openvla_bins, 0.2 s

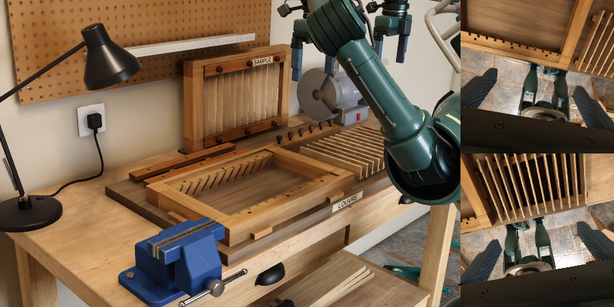R 425 -248 1483, -2 93 36, 72 -23 65, 110. L 191 -187 1271, -2 93 36, 72 -23 65, 110. Base. Camera 621, 2 -93 -36

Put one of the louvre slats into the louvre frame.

128 128 128 128 128 128 255 128 128 128 128 128 128 255 133 151 128
